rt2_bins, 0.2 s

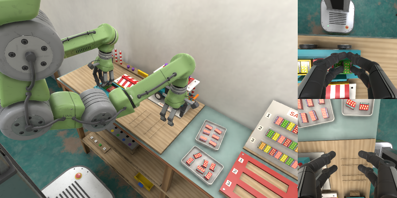R 463 -322 123, 0 0 -100, -100 -1 0, 50, tips 19 -33 147, 18 33 147, -18 33 147, -18 -33 147. L 410 77 107, -19 9 -98, -2 100 10, 0, tips 18 5 146, 18 -8 146, -18 -15 146, -18 15 146. Base. Camera -24 -585 732, 56 46 -69, 66 -75 4

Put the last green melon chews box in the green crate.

0 128 128 128 128 128 128 154 128 128 128 128 128 128 128 128 128 128 128 128 128 129 127 118 128 128 255 128 128 128 128 128 128 128 128 128 128 128 128 128 128 128
